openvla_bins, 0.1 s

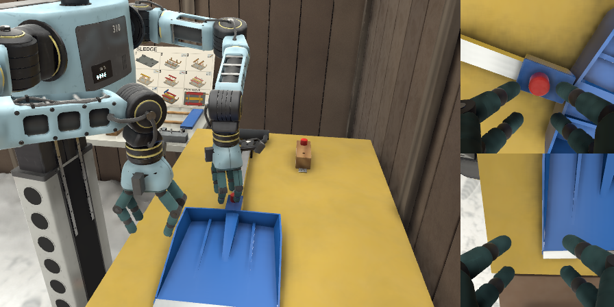R -141 125 698, 0 89 45, 99 6 -12, 50, tips 19 -33 130, 19 33 131, -19 33 131, -19 -33 131. L -9 94 919, 0 89 45, 22 44 -87, 34, tips 18 26 131, 19 -25 131, -19 -23 131, -19 22 130. Base. Camera 1409, 0 -89 -45

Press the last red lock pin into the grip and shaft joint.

128 128 128 128 128 128 115 128 128 128 128 128 128 128 128 128 128 128 128 130 118 126 128 128 128 77 128 128 128 128 128 128 128 128 128 128 128 128 128 128 128
